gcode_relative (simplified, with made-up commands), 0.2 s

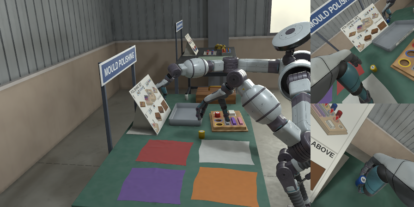R 1018 130 39, -1 -1 -100, 98 21 -1, 27, tips 21 34 153, 30 82 155, 6 80 154. L 490 610 146, 0 0 -100, -100 0 0, 119, tips 21 14 152, 30 -130 154, 6 -130 154. Base. Camera 111 2077 733, 41 -85 -31, -91 -42 -6

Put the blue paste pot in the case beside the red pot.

T1 G91 G1 X-1.4 Y-0.5 Z13.6 A0.0 B0.0 C0.0 S12.4
